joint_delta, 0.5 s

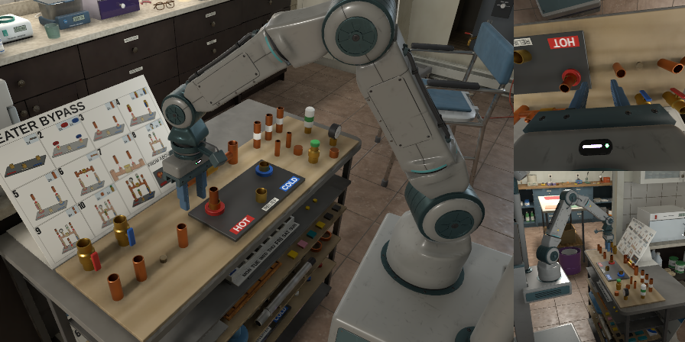R joints -30 27 -17 103 9 51 16, 534 147 110, 0 0 -100, 11 99 0, 42. Torso joints 430. Base. Camera 55 705 696, 41 -71 -58, -86 -51 2

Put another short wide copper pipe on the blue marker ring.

R452538500479516486541500 B500500500
